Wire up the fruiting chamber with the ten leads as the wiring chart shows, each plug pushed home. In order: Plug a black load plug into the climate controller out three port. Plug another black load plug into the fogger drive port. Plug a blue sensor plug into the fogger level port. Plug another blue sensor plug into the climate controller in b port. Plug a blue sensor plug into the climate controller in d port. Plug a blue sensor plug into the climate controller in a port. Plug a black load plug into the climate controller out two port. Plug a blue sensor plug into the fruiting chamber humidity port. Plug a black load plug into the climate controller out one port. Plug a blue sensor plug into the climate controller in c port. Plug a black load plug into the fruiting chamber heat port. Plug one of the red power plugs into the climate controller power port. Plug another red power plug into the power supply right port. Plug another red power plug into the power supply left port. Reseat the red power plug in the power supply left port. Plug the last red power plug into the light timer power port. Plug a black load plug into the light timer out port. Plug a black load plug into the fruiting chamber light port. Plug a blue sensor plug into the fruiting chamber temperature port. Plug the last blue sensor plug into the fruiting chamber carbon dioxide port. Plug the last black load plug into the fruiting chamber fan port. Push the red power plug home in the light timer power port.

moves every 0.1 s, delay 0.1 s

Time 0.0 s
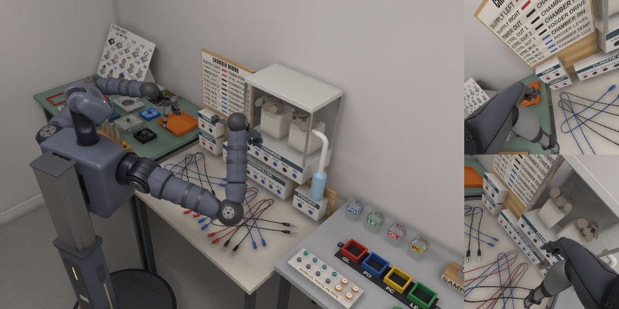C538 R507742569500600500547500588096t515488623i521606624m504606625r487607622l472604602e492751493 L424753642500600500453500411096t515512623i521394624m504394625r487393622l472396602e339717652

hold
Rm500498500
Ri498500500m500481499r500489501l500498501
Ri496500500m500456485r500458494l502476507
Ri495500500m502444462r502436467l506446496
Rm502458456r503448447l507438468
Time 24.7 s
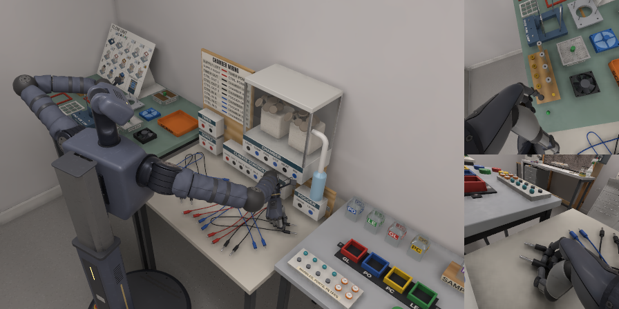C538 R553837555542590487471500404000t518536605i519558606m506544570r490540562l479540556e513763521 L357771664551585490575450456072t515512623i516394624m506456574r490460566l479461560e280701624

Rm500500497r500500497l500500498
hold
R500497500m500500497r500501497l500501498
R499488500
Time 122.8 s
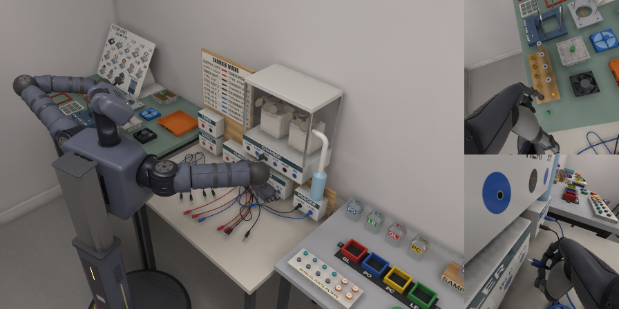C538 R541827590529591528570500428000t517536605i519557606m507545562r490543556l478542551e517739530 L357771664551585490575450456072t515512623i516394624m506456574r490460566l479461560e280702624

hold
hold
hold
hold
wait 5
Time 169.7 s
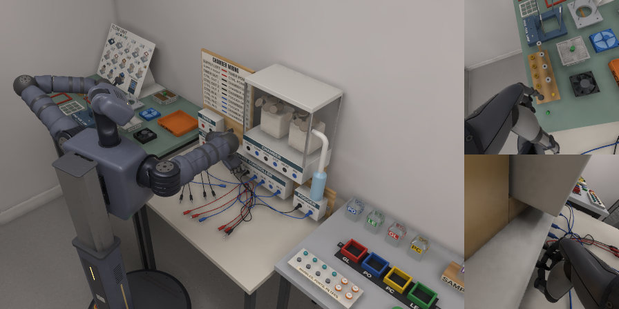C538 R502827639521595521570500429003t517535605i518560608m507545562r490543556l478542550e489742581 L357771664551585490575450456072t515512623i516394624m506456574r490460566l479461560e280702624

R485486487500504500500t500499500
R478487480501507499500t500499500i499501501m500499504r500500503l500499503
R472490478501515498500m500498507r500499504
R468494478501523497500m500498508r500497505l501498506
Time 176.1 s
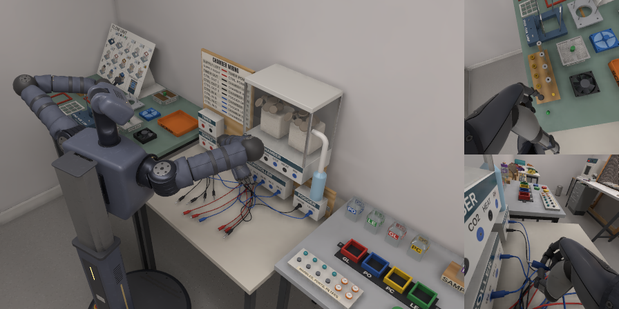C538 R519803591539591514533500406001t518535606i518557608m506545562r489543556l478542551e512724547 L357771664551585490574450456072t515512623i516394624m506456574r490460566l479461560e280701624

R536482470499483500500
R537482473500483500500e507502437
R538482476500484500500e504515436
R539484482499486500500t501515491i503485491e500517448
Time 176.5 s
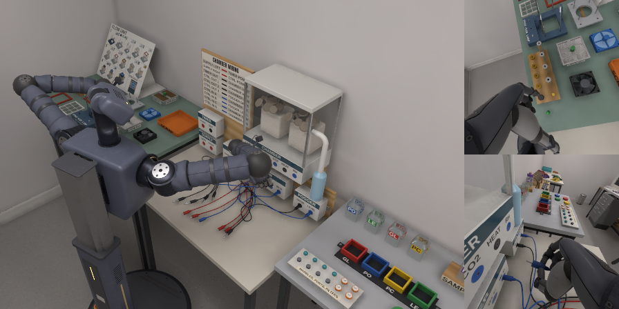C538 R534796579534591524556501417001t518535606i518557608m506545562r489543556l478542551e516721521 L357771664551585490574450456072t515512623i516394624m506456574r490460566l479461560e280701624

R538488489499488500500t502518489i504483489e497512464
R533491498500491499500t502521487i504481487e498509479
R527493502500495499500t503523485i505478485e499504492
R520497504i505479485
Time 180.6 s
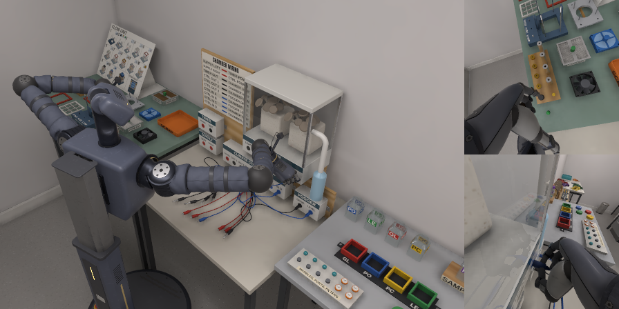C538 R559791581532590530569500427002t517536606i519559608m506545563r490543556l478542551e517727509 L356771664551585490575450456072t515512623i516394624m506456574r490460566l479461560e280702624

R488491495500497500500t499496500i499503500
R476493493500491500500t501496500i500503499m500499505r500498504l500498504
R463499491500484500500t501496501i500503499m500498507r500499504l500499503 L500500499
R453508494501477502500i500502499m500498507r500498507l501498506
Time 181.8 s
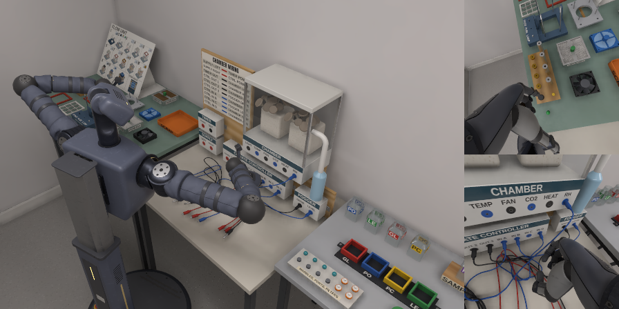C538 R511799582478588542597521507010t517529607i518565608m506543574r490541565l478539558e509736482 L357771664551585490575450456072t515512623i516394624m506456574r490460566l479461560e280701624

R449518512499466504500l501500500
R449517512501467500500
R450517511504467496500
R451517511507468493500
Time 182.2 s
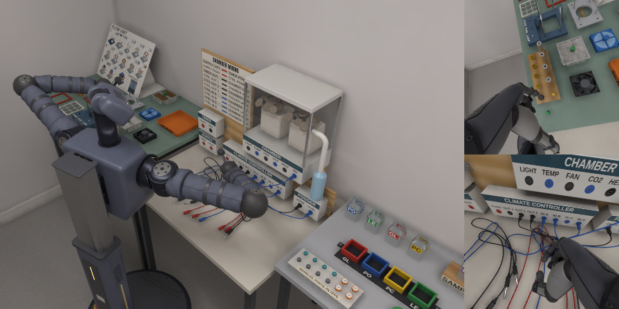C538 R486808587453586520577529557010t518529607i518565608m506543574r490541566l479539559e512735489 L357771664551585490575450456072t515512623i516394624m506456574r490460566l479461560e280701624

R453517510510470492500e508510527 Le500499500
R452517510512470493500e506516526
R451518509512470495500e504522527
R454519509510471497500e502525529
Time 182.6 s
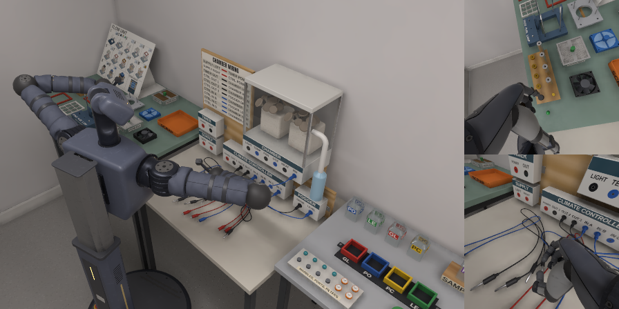C538 R465815591456589510544512589010t518529607i518565608m506543574r490541566l479539559e516739501 L357771664551585490575450456072t515512623i516394624m506456574r490460566l479461560e280701624

R459519509507474499500e501524529
R468516507504480499500e500518527
R477512505502486500500e499513521
R488506502501493500500e499508509
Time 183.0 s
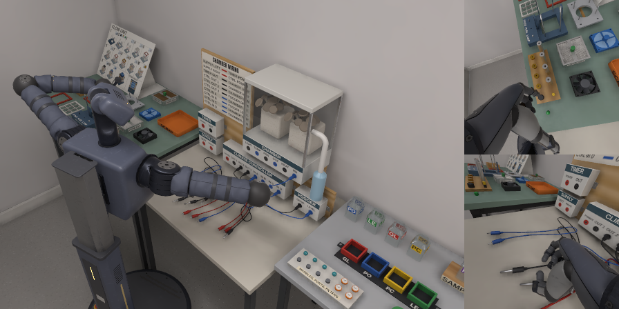C538 R448822594456590504510501599010t518529607i518565608m506543574r490541566l479539559e516749514 L357771664551585490575450456072t515512623i516394624m506456574r490460566l479461560e280701624

R497502500500498500500
hold
hold
R493505500
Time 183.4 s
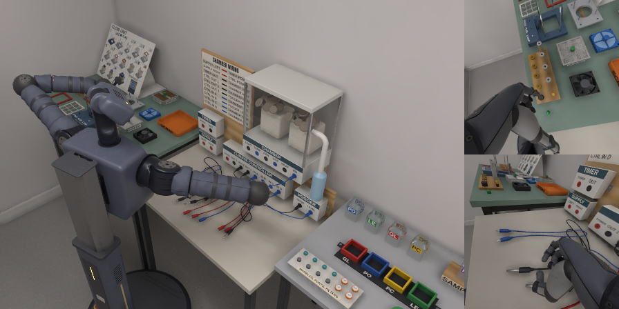C538 R444825595456590500501500600010t518529607i518565608m506543574r490541566l479539559e516750517 L357771664551585490575450456072t515512623i516394624m506456574r490460566l479461560e280701624

R485510500
R482515500500500501500e494526503
R484517500e492529500
R489518499e492526497
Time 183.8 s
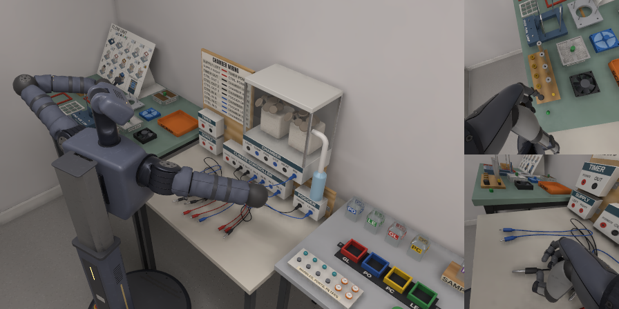C538 R439828595455589500501500600010t518529607i518565608m506543574r490541566l479539559e515757518 L357771664551585490575450456072t515512623i516394624m506456574r490460566l479461560e280701624

R494516500e493520496
R498513500e495514496
R500509500e496510496
Re498505497
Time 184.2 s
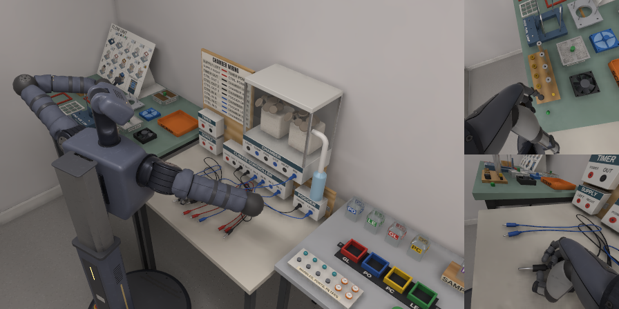C538 R435835595455589500501500600010t518529607i518565608m506543574r490541566l479539559e512766517 L357771664551585490575450456072t515512623i516394624m506456574r490460566l479461560e280701624

R500501500
hold
Rt500505500i501495500
hold
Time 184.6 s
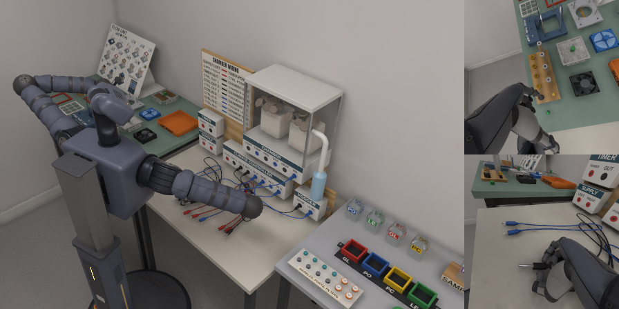C538 R435836595455589500501500600010t518529606i518565608m506543574r490541566l479539559e511767517 L357771664551585490575450456072t515512623i516394624m506456574r490460566l479461560e280701624

Ri500495500
Rt499501500i499500500
Rt500508496i501490495m500500499r500500499l500500499
Rt502519489i504481488m500500497r500500497l500500497
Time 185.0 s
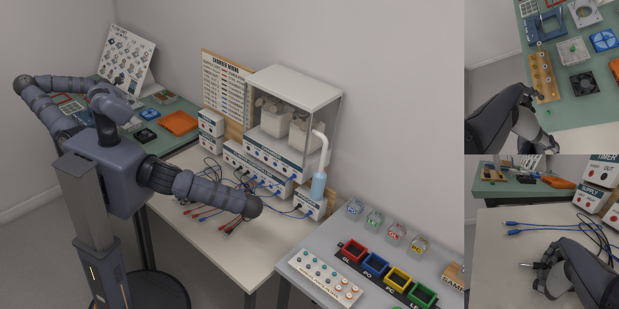C538 R435836595455589500501500600004t518533606i518561608m506543574r490541566l479539559e511767517 L357771664551585490575450456072t515512623i516394624m506456574r490460566l479461560e280701624

Rt503526482i506474481
Rt503522486i505479486m500500497r500500497
Rt502518489i504483490m500500497r500500497l501501498
Rt501514492i502487493m500500497l501501498
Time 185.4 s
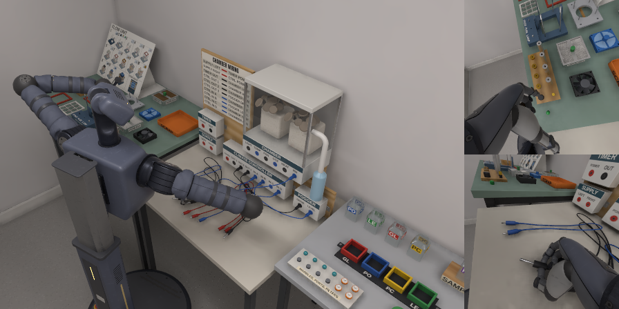C538 R435837595455589500501500600000t518536605i519557606m506543571r490541563l479539557e511767517 L357771664551585490575450456072t515512623i516394624m506456574r490460566l479461560e280701624

Rt500511494i502489495m500500497r500500497l501501498
Rm500500497l500500498
Rt501511494m500500497r500501497l500500498
hold
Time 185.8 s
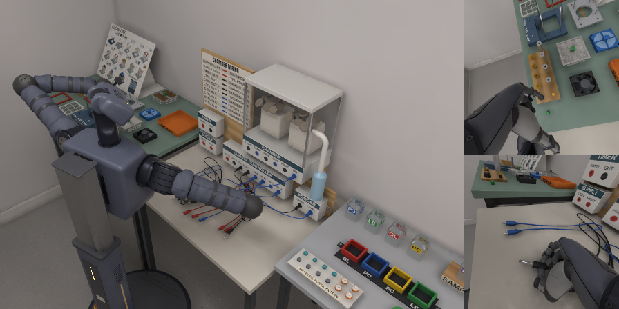C538 R435837595455589500501500600001t518535606i519558607m506543567r490541560l479541554e511767517 L357771664551585490575450456072t515512623i516394624m506456574r490460566l479461560e280701624

Rm500500497r500501497l500501498
hold
hold
Rm500502499r500501499l500501499
hold
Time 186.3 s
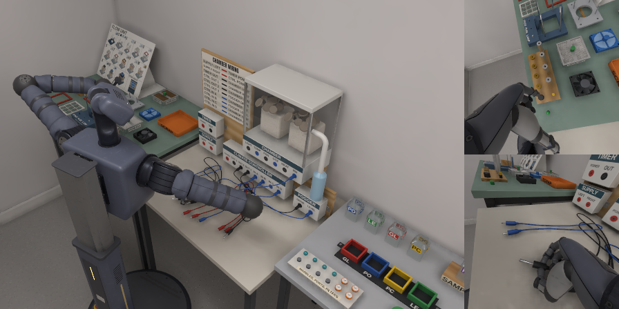C538 R435837595455589500501500600002t518535606i518558607m506544563r490542556l478542551e511767517 L357771664551585490575450456072t515512623i516394624m506456574r490460566l479461560e280701624

hold
R500491500500501500500
R501481501500502500500
R505471505500508500500
R510466509499515500500
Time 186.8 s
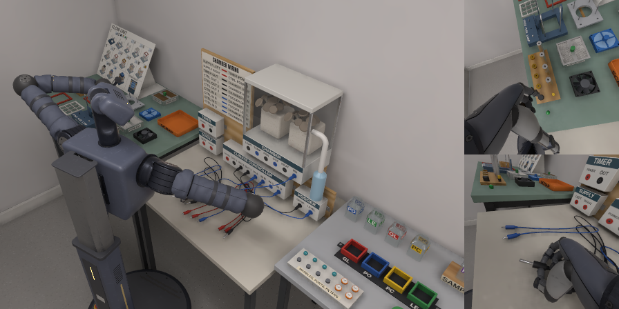C538 R436831595455589501504500600002t518535606i518558607m506545563r490542556l478542551e512766516 L357771664551585490575450456072t515512623i516394624m506456574r490460566l479461560e280701624

R515470512495521501500
R517478515490525502500
R516487516485525505500t502515492i503486492r499501500
R515495516482523507500t502517490i504484490
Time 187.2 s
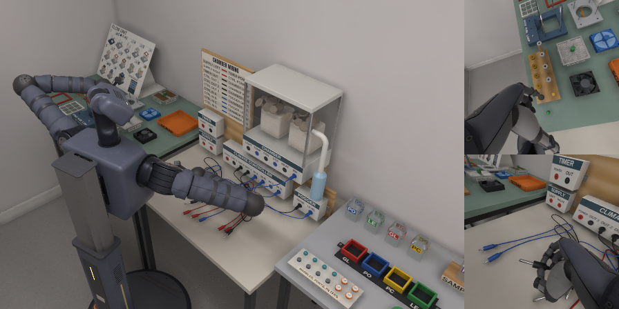C538 R442820601455589507536511593002t518535606i518558607m506545563r490542556l478542551e512764517 L357771664551585490575450456072t515512623i516394624m506456574r490460566l479461560e280701624

R517499516486524507500t502513492i503487492m500500499r500501499
R518500517492527505500t501513493
R519500517497529502500i503488493
R519500518499530499500
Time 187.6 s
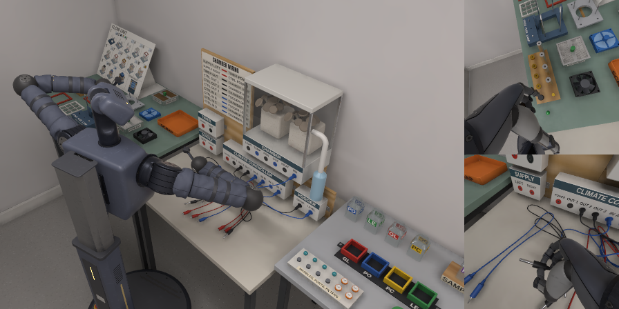C538 R450819608449586510566530569002t519535606i519557607m506545562r490543555l478542551e512765525 L357771664551585490575450456072t515512623i516394624m506456574r490460566l479461560e280701624

R519500518501530497500
R519500519502530495500t501515492i503486492m500500501
R518500519502530493500t502517490i504484490
R518500519502530492500t502520488i504482488
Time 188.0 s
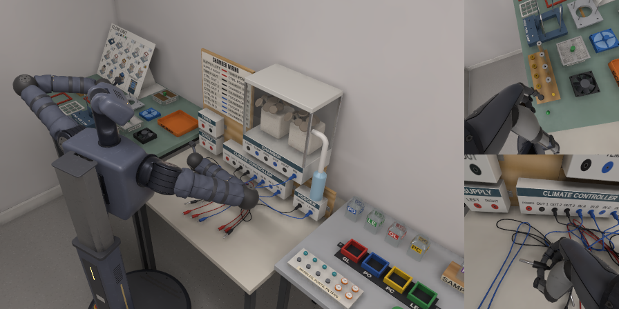C538 R459819617464588532591525534002t518535606i519557607m506545562r490543555l478542551e508771532 L357771664551585490575450456072t515512623i516394624m506456574r490460566l479461560e280701624

R517500518501529492500t503522486i505480486r499500500e487501539
R517500518499529492500t503525483i505478483e489487546
R518500519498530491500t503526482i505477482e488481549
R518501520498530492500t503522486i505480486m500500499e485480547
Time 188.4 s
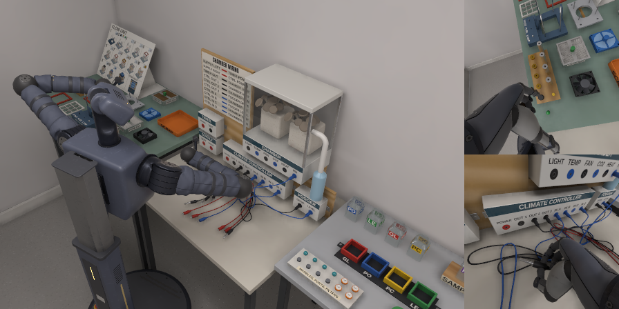C538 R468819626492590542599514491001t519535605i519557606m506545563r490543555l478542551e503772549 L357771664551585490575450456072t515512623i516394624m506456574r490460566l479461560e280701624

R518501520497529493500t502518489i504483489r500501499l500500499e482479545
R518502519497529494500r500500499e479479542
R518504519497528496500t502521487i504481487l501500500e478483536
R517506518498525498500t503523485i505479485l500500501e479486530
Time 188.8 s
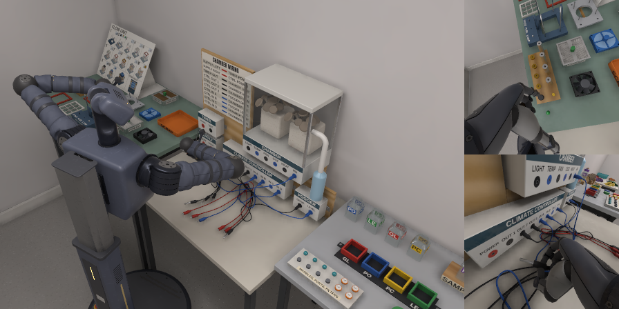C538 R477820634519591536586503449001t519535606i519557606m506545562r490543555l478542550e495763568 L357771664551585490575450456072t515512623i516394624m506456574r490460566l479461560e280701624

R517510514498519499500t503525482i506477482m500500501r500500501e483490522
R517513512499513500500e487494514
R515513508500507500500l501500500e492497508
R510510505e496497504
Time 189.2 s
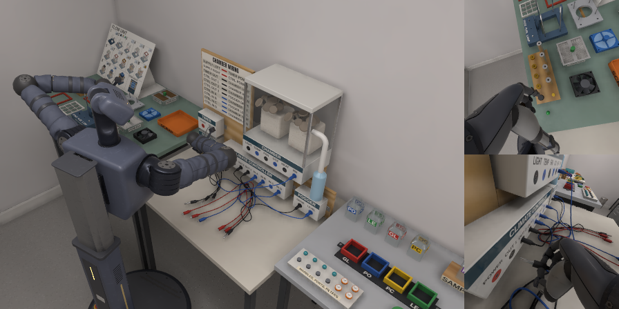C538 R484825640529592528570500428001t519536605i519557606m506545563r490543556l477542551e487758578 L357771664551585490575450456072t515512623i516394624m506456574r490460566l479461560e280701624

R505506502t502523484i505478484
Rt502520488i504481488m500500499r500501499
R500500500t501516491i503485491m500501498r500501498l500501499
Rt501511494i503488493
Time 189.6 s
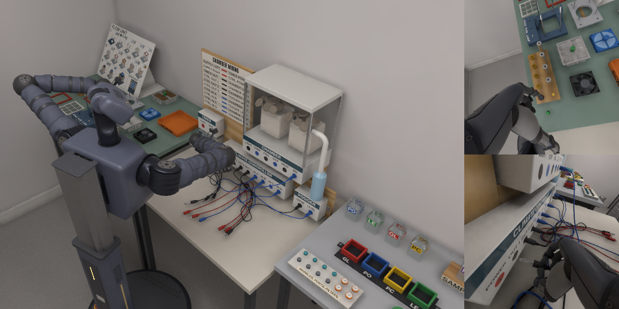C538 R486827641529591528569500428001t519536606i519557606m506545563r490543556l478542550e486758579 L357771664551585490575450456072t515512623i516394624m506456574r490460566l479461560e280701624

Ri502489493r500500499
R501501501498503502500m500499501r500500501l500499501
R503501503496506504500
R503501503496508505500
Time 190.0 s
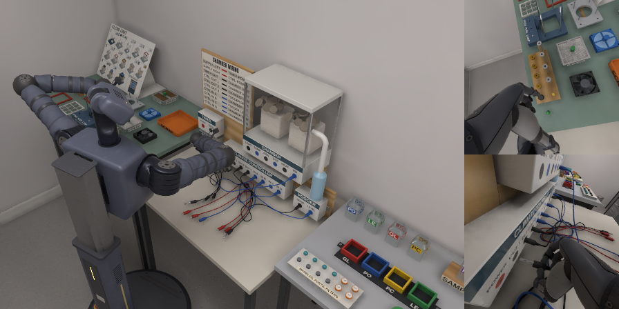C538 R487827641528593525567500426002t519534606i519557606m506546561r490544555l478543550e486758580 L357771664551585490575450456072t515512623i516394624m506456574r490460566l479461560e280701624

R503501503496507505500
R503501503497504503500
R504500503
R504500502
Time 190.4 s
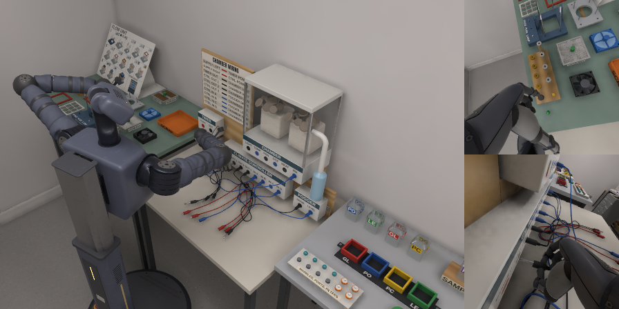C538 R488828642525595518561500420002t519534606i519557606m506545562r490544556l477542551e482758582 L357771664551585490575450456072t515512623i516394624m506456574r490460566l479461560e280701624

R504499503
R504499504501499500500
R504499504
R503500502500499500500
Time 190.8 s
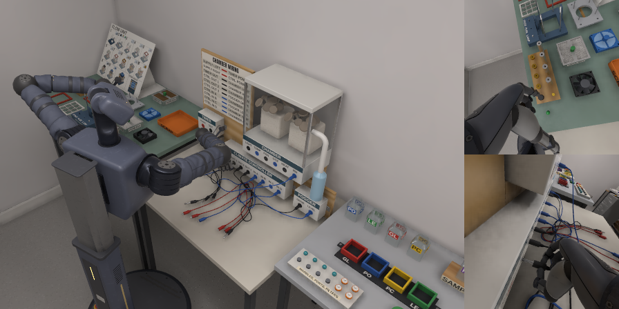C538 R490827644525595519561500421002t519534606i519557606m506545562r490544556l477542551e482758583 L357771664551585490575450456072t515512623i516394624m506456574r490460566l479461560e280701624

R501500501
hold
hold
R502500502500499500500
R505500504500498500500
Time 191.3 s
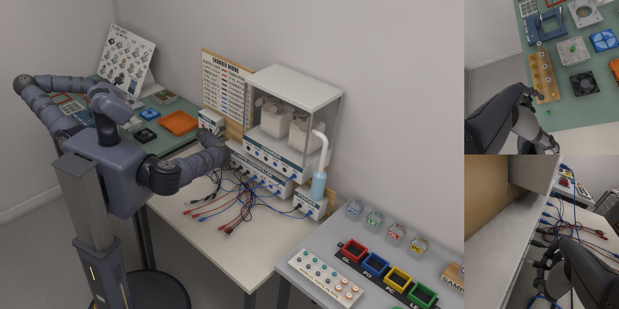C538 R490827644524595519562500421002t519534606i519557606m506545562r490544556l477542551e481758583 L357771664551585490575450456072t515512623i516394624m506456574r490460566l479461560e280701624

R507500506t501513493i503488493m500500501r500499500l501500500
R508499506501498499500t501516491i503485491
R509500506502497498500t503518489i504483489
R509500505502496498500t503521487i504481487
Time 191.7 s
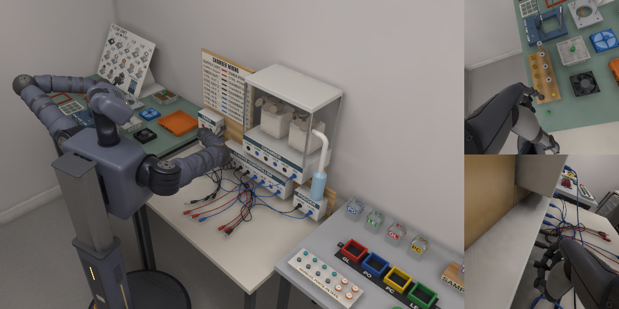C538 R492827646524595520564500423002t518535605i519557606m506545563r490543556l478542551e481758584 L356771664551585490575450456072t515512623i516394624m506456574r490460566l479461560e280701624

R510499507501496499500t504523486i505479485
R511499509500496500500t505525484i506477483
R512500510i505477484
R513500510t506524484
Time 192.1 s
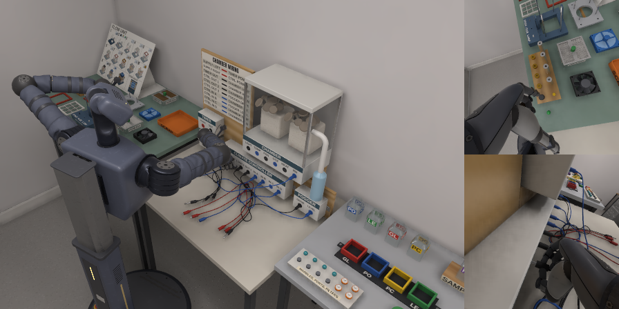C538 R493827647524594522568500427000t515536604i519558606m506545563r490543556l478542551e482757583 L356771664552585490574450456072t515512623i516394624m506456574r490460566l479461560e280701624

R513499509
hold
hold
hold
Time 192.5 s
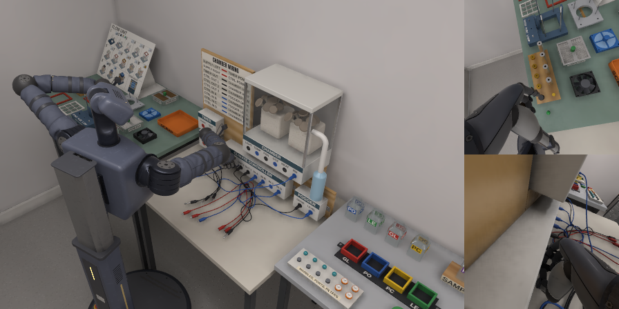C538 R495828649524594523568500427000t514536604i519558606m506545563r490543556l478542551e481757584 L356771664552585490574450456072t515512623i516394624m506456574r490460566l479461560e280701624

R503500501t504513493i503487493
R500500500t500500499i500499500
R500500500t500499500i500501500
R499499499t499497501i500502500
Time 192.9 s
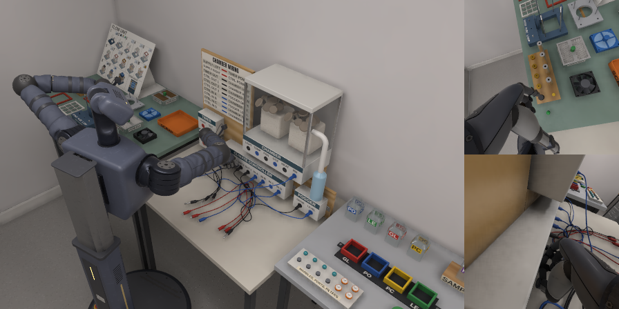C538 R495827649525594523568500427001t515536605i518558607m506545563r490543556l478542551e481757584 L357771664551585490575450456072t515512623i516394624m506456574r490460566l479461560e280701624

R496494496500501500500t500496500i500502499
R490488492500504500500
R480485487500512500500
R471487483501520500500t501499500i499502500m500499505r500498504l500498503e494497506
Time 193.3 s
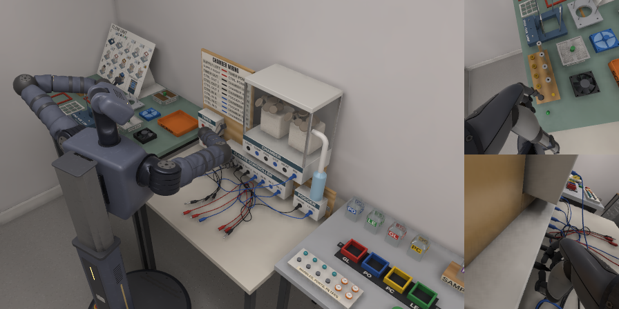C538 R493825647525594522566500425007t514532605i518561606m506545563r490543556l478542551e482756583 L357771664551585490575450456072t515512623i516394624m506456574r490460566l479461560e280701624

R466492483503526500500t502499501i499502501m500499506r500499504e490494509
R466495485505531501500m500500506r500498507l501498506e489491510
R468497488508533501500t502499501i500501501m500500506l501499503e491488509
R470499489510533501500m500500505r500500504e495488507
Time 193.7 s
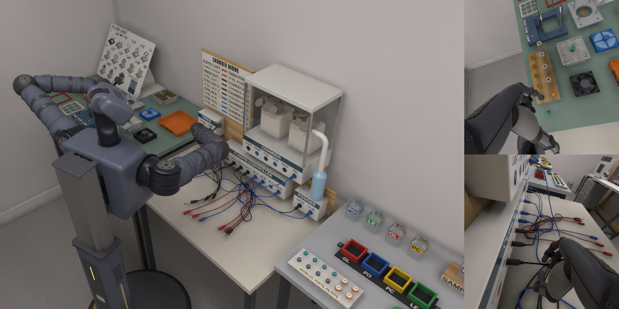C538 R480821640532593517535504406008t516530606i518563607m506544568r490541560l478540554e479753586 L357771664551585490575450456072t515512623i516394624m506456574r490460566l479461560e280701624

R472500490511533500500m500500502r500500502l500500502e499490503
R473500491511533499500m500500502r500500502
R474500493511533497500
R475500493511533496500r500500502l500500502
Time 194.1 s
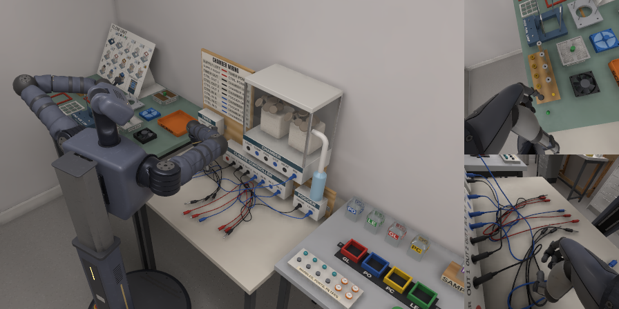C538 R468820636541590514487520403009t517530606i518564608m506544573r490541564l478539557e478750588 L357771664551585490575450456072t515512623i516394624m506456574r490460566l479461560e280701624

R475500493510532495500
R475500492508532494500
R475501492507533493500l501500501
R475500493505534494500
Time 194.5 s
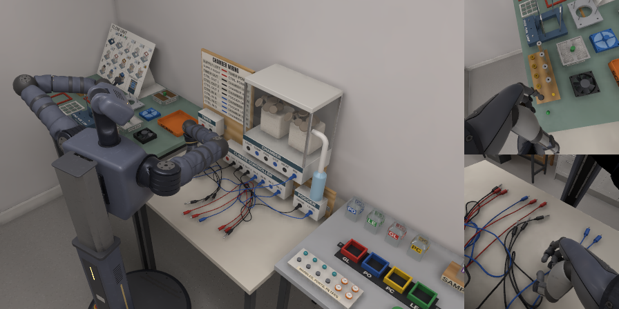C538 R457820632553585504447536423009t517530606i518564608m506544574r490541566l478539559e479752587 L357771664551585490575450456072t515512623i516394624m506456574r490460566l479461560e280701624

R475500493502534495500
R475500493501534496500
R476500493499534499500
R477500493497534504500
